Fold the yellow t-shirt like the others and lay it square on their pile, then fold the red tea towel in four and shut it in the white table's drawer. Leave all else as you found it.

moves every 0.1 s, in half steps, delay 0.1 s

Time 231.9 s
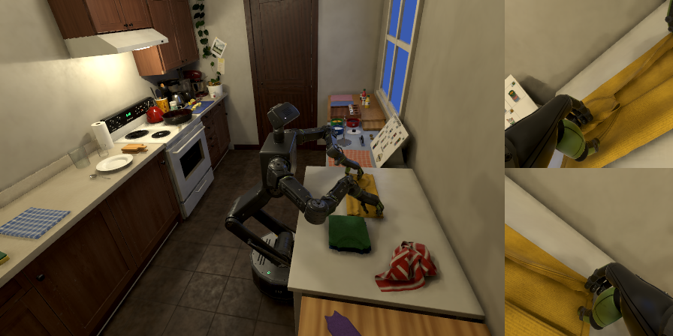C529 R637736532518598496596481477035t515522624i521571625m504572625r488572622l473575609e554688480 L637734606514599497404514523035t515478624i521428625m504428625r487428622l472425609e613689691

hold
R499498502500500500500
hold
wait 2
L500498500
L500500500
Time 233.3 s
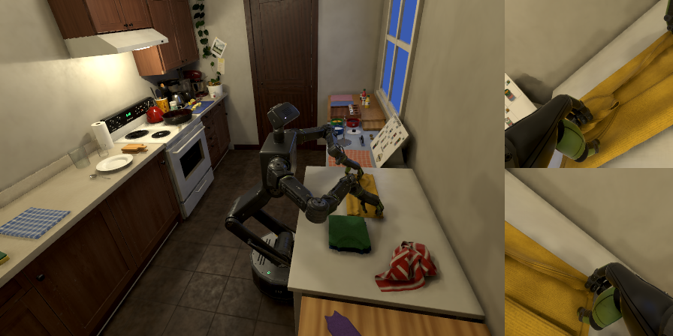C529 R636736532512599497597488477036t515521624i521572625m504572625r488573622l473575609e555687480 L637734607509600498403509523036t515479624i521427625m504427625r487427622l472425609e614688691

R490494505508500528500 L483498504504500517500
R488494505506500524500 L482498506504500514500
R486496504504500517500 L482498506502500513500
R486496504504500511500 L480498504502500510500
R486496504502500507500 L479498506503500508500
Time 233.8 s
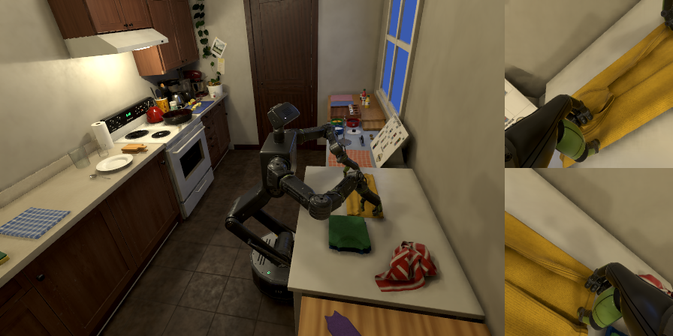C529 R633736533489599503597511477036t515521624i521572625m504572625r488573622l473575609e558684482 L632734608495600501403495523036t515479624i521427625m504427625r487427622l472425609e614687690

R483498504500500506500 L476500506502502507500
R483498504 L475500508500500506500
R483496504500500503500 L474500506500500506500
R483496504 L476498506502500504500
R486498504 L479498506502500504500
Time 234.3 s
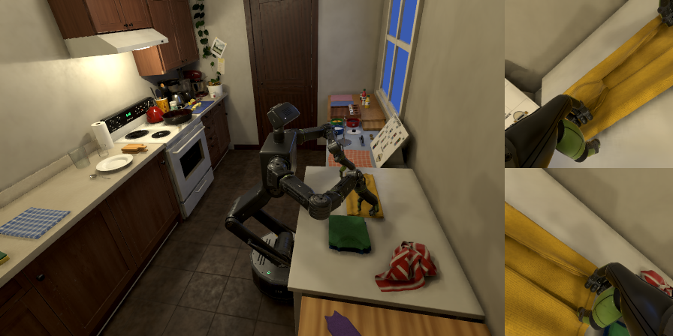C529 R628736534484599504596516477036t515521624i521572625m504572625r488573622l473575609e558684481 L626735609489599502403489523036t515479624i521427625m504427625r487427622l472425609e614687691

R488498505502500501500 L482498506
R489494504 L486496504
R489488504500500500500 L487492502
R490480502498500499500 L490484502
R492472503500500497500 L490474502e503480500
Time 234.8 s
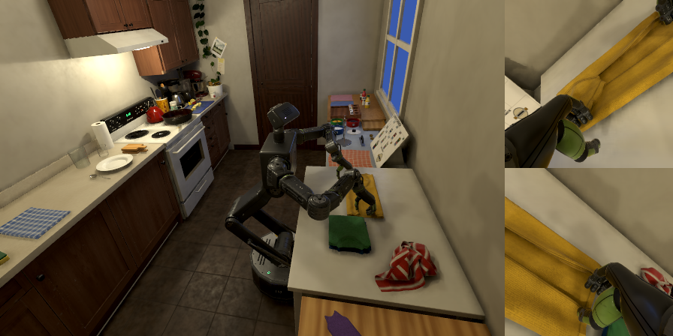C529 R625735535483598504596517477036t515521624i521572625m504572625r488573622l473575609e557683480 L622734610487599503404487523036t515479624i521427625m504427625r487427622l472425609e613687691

R493466502498500496500e498482499 L492468503
R493462502498500496500e498480499 L495464503
R495466503 L497470500
R496484502
hold
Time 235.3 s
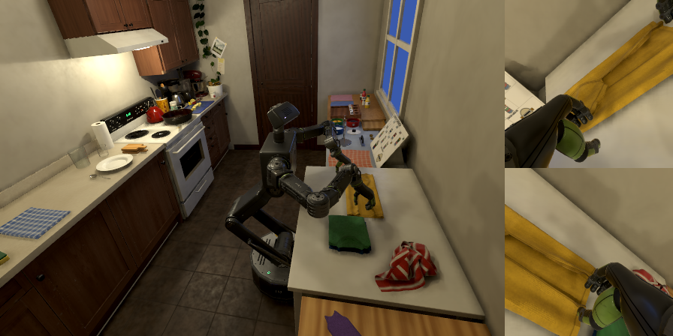C529 R624726535486599503596514476036t515521624i521572625m504572625r488573622l473575609e556679480 L620726611487599503404487523036t515479624i521427625m504427625r487427622l472425609e614681691

L499498502
hold
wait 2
R499496502
hold
hold
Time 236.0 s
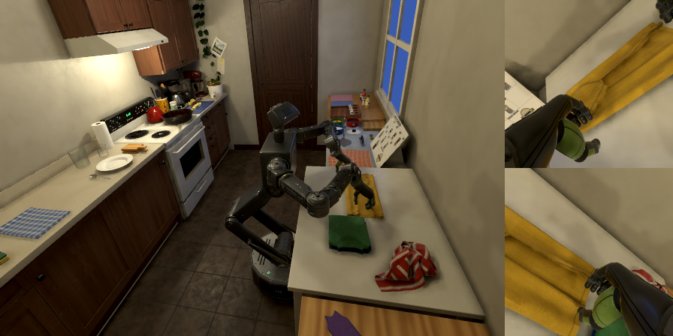C529 R624726535486599503596514477036t515521624i521572625m504572625r488573622l473575609e556679480 L620726611487599503404487523036t515479624i521427625m504427625r487427622l472425609e614681691

R499498502
hold
R499498502500498497500 L500498497500502500500
R493498502500484497500 L509492484500514500500
R489496504500470497500 L520486467498526499500
R487496502500464497500 L525484458500530497500
R486496501501462498500 L524484457500530497500
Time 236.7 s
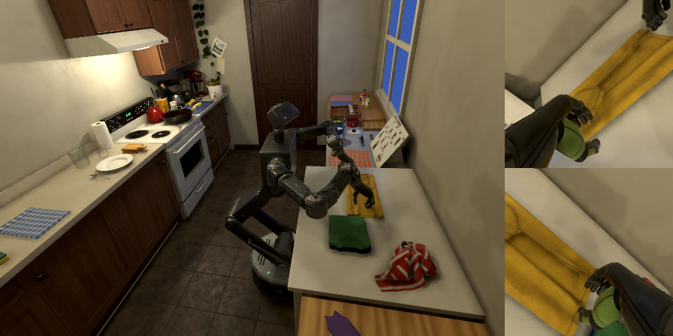C529 R623726536488599501599512491036t515521624i521572625m504572625r488573622l473575609e554680479 L624725606488599505407487535036t515479624i521427625m504427625r487427622l472425609e615681690

R486496501501464498500 L522486456497530497500
R487496502500464497500t500501500 L520488454497530497500t500499500
R489496504501464496500 L520488454497530497500t500500501i500501500m500501500
R489496504503466497500 L520488454497530497500
R487498502501468498500e481498492 L519492453497530497500
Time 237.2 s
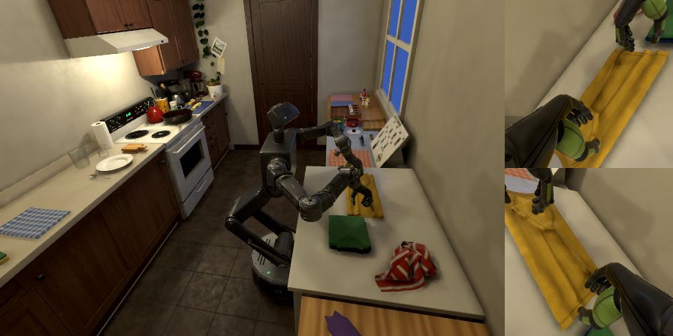C529 R620725536490599497596510525036t515522624i521572625m504572625r488573622l473575609e547680476 L630721593492599507421489560036t515478624i521428625m504428625r487427622l472425609e618680682

R489498504500468497500e487496494 L519492453497530497500
R490498502501468496500e488496495 L517494452497530497500
R490496502503468497500e490504497 L515496452496530499500e508502462
R490494502503470497500e491504498 L516492450496528499500t500500499
R490498505503470497500 L516496450497528497500
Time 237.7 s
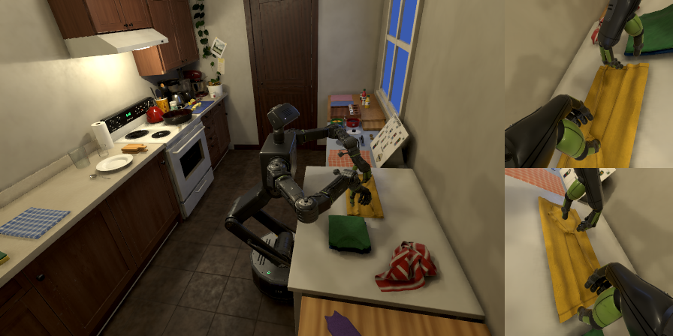C529 R617725536494600496584508553035t515522624i521572625m504572625r488573622l473575609e543680474 L636720580495600507441492580035t515479625i521428625m504428625r487427622l472425609e620681673

R490500505501470498500 L514502446497530497500
R492498503501468498500 L514498444496532499500
R490500502503468497500 L515500439496532499500
R490500502504468495500 L513502435494532498500
R492500503504468498500 L513502432494532498500
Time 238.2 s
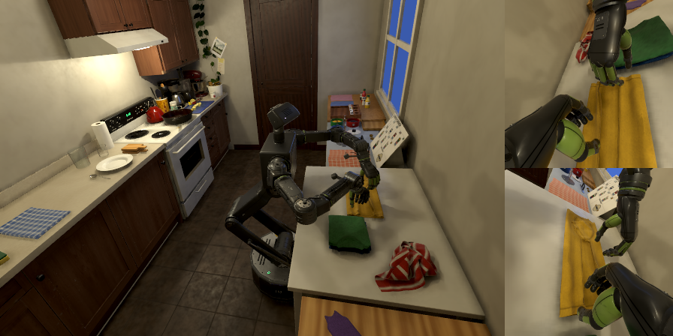C529 R615726537497600496565505576035t515522624i521572625m504572625r488573622l473575609e542682474 L640720563498600505467494594035t515479624i521428625m504428625r487427622l472425609e622682660

R492502503504468498500 L513502432494532498500
R492504503503470497500 L512504434496532499500
R492504503503472497500 L509506434496530499500
R493504505503476500500 L508506438494528500500
R495504503503478500500 L505508444496526499500
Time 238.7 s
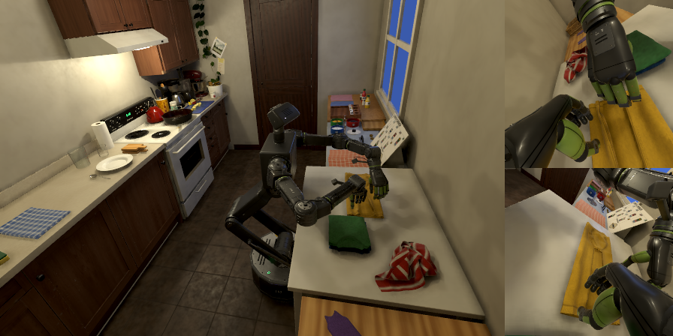C529 R614727537500600499542501591035t515522624i521572625m504572625r488573622l473575609e542684474 L644722544499600502496498600035t515479624i521428625m504428625r487427622l472425609e621685640

R496504502501482498500 L503510453496522499500e481490433
R497506503500488500500 L502510460498518499500e477482441
R497508503500492500500 L500514469498514499500e480484443
R497510503500492500500 L498522475498512499500e479494451
R499512502 L498530480498510499500
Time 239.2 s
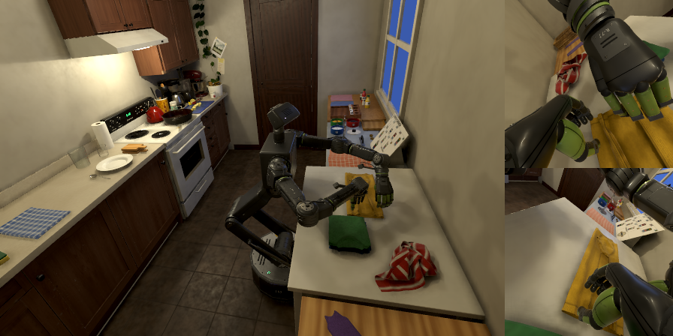C529 R613729537500600500529500596035t515522624i521572625m504572625r488573622l473575609e544686475 L645726532500600500514500599035t515479624i521428625m504428625r487427622l472425609e615683622

R500512503500496500500 L497532485498508499500
L497522492
R499500502
hold
hold
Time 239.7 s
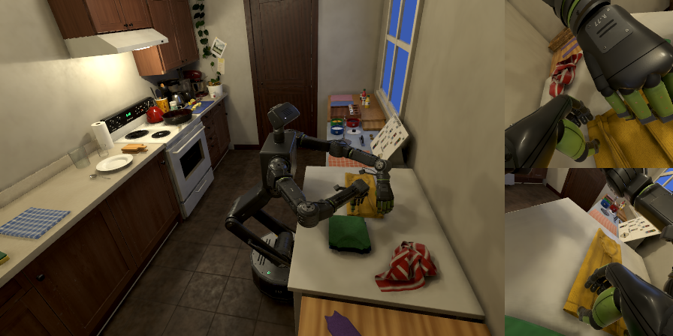C529 R613732537500600500527500596035t515522624i521572625m504572625r488573622l473575609e544687475 L645732529500600500519500598035t515479624i521428625m504428625r487427622l472425609e611685615

hold
hold
hold
L497496503
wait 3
R499510507 L497508503
R498522512 L496518502
R497524510e500502500 L496520502
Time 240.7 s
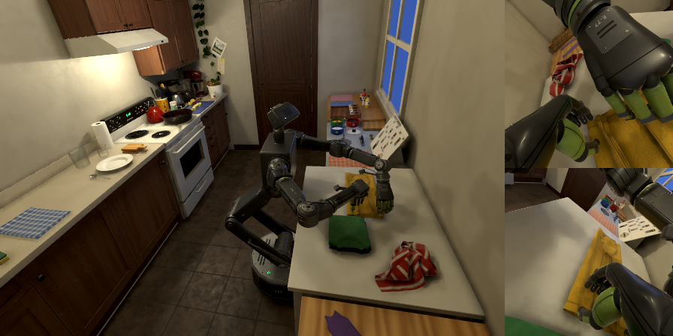C529 R613733537500600500527500596035t515522624i521572625m504572625r488573622l473575609e544687475 L645733529500600500518500598035t515479624i521428625m504428625r487427622l472425609e611685615

R496518507 L496518502
R499514504 L496514502
R499512504 L497510503500500500500
R499508502 L499506504
R499504502 L497504503
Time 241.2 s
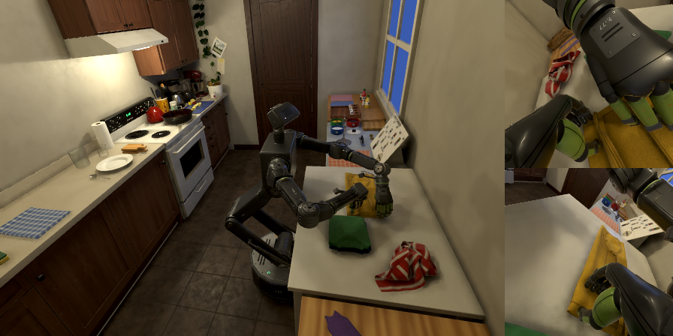C529 R613738539500600501527500596035t515522624i521572625m504572625r488573622l473575609e545688475 L645738529500600500518500598035t515479624i521428625m504428625r487427622l472425609e611688615

hold
Rt500499500
R499500502 Lt500500501m500499501
Rt499499501 Li500499500
Ri500500501
Lm499499501
Rt500501500r500495500l500495500 L499502504t500498499r500505500l500505500
R499500504t500508498i500496499m500498500r500494500l500493500 L499502507t501492499i500503500m500502500r500506500l500506500
R500500506t501515497i500493498m500496499r500494500 L501502508t501487497i500506499m500503499
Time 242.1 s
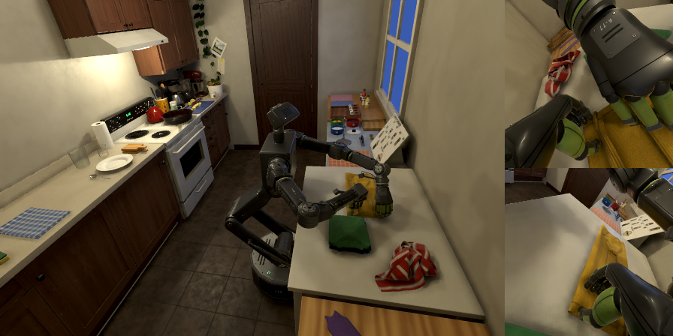C529 R613739539500600501527500596035t515522625i521572626m504572625r488572622l473574609e545688475 L644738529500600500518500598035t515478625i521428625m504428625r487428622l472426609e610688615

R501500508t501518496i500491498m500495499 L499502510t502483496i500509499m500505499
R501500508m500496499r500498500 L499502510t501485496i500508499m500505499r500502500l500502500
Rt501509498i500494499m500496500r500498500l500498500 L499500510i500506499r500502500l500503500
R499498507m500496500r500497500l500497500 L499500510t500494499i500505499m500504500r500504500l500504500
R499498507t500504499i500496499m500496500r500497500l500496500 L499500510t500496499i500504499
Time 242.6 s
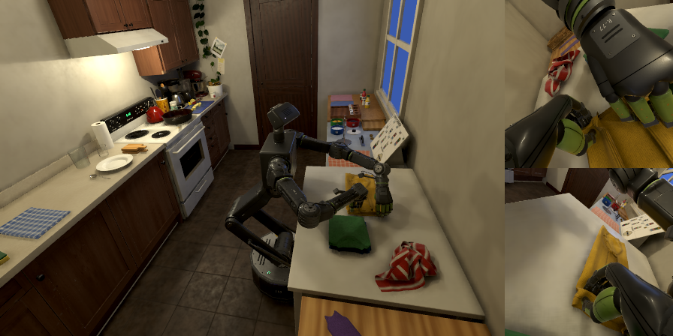C529 R613739540500600500527500596009t516540621i521563624m504567624r488565621l472568609e546689476 L645738530500600500518500598010t516460621i521436624m504434624r487434622l472432609e612688617

R501498508t500504499i500496500m500496500r500496500l500496500 L499500510t500496499i500504499m500504499r500503500l500503500
Rt500505498i500495499l500497500 L499500510t500495499i500505499r500503500l500503500
R500498506m500497499r500497500l500497500 L499500510
R499498507t501506498i500495498m500497499r500497500 L499500510m500502500
R501498508i500495499l500498500 L501500508t500495499i500505499m500503500r500502500l501502500
